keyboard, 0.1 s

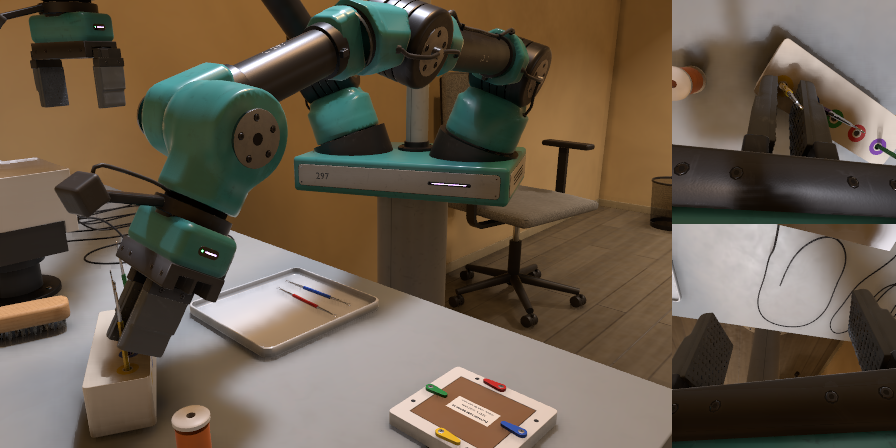R -339 40 755, 0 100 0, -91 0 41, 94. L -171 217 423, -40 85 -34, -66 -1 75, 14. Camera 293, -1 28 96, 100 2 0

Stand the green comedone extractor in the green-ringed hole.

L> d6 r3 w5
